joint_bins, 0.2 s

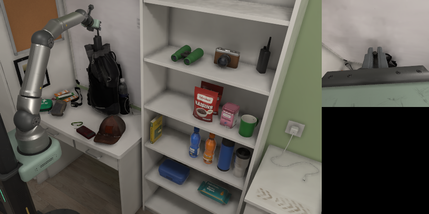R joints -12 27 5 64 -4 33 2, 768 194 634, 81 22 -55, 26 -97 0, 9. Torso joints 590. Base. Camera -531 -1090 1162, 72 44 -54, 53 -85 3

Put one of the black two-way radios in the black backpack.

127 136 128 124 128 145 128 15 128 128 128 128
